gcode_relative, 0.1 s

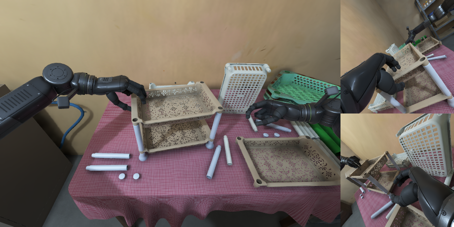R 562 -302 143, -31 87 -38, 94 34 0, 30, tips 15 24 124, 24 69 125, 6 69 126, -10 40 66, -22 39 59. L 576 116 198, 11 -54 -84, -17 82 -55, 40, tips 15 -19 124, 24 -75 126, 6 -74 125, -10 -40 66, -21 -39 60. Base. Head 0 31. Camera 172 -1 513, 75 0 -66, 0 -100 0

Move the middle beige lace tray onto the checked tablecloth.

T1 G91 G1 X0.0 Y0.0 Z0.0 A0.0 B0.0 C0.0 S30.5
T2 G91 G1 X0.4 Y-1.9 Z-2.7 A0.0 B0.0 C0.0 S40.6
